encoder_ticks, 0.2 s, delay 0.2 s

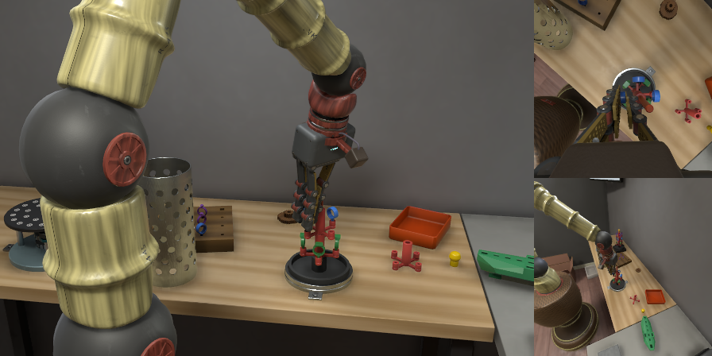R joints 44 -2 22 106 16 51 -82, 425 -298 136, 21 10 -97, 47 -88 1, 8. Torso joints 123. Base. Camera -527 -82 606, 91 -14 -38, -15 -99 0
2550,2023,2299,3250,2233,2628,1114,8,123,0,0,2048

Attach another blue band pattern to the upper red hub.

2550,2024,2300,3250,2234,2628,1113,23,124,0,0,2048
